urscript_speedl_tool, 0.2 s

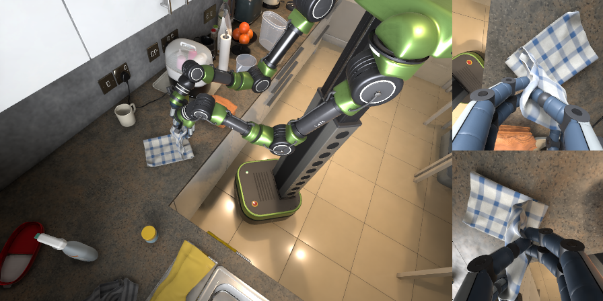R -148 824 695, -8 99 -8, 68 11 73, 0, tips 0 -5 144, 12 5 146, -12 2 146. L -117 823 604, -11 99 2, -91 -11 40, 0, tips 0 8 145, 12 -6 147, -12 -4 147. Base. Camera 1903, 7 84 54, 100 -9 0

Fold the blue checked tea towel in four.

speedl(in_tool([-0.041, 0.074, -0.064, 0.00, 0.00, 0.00]), a=5) # right
rq_move(255) # right
set_thumb([0.000, 0.000, 0.000]) # right
set_index([0.000, 0.000, 0.000]) # right
set_middle([0.000, 0.000, 0.000]) # right
speedl(in_tool([-0.059, -0.058, -0.064, 0.01, -0.02, 0.06]), a=5) # left
rq_move(254) # left
set_thumb([0.000, 0.000, 0.000]) # left
set_index([0.000, 0.000, 0.000]) # left
set_middle([0.000, 0.000, 0.000]) # left
set_base([0.000, 0.000, 0.00])
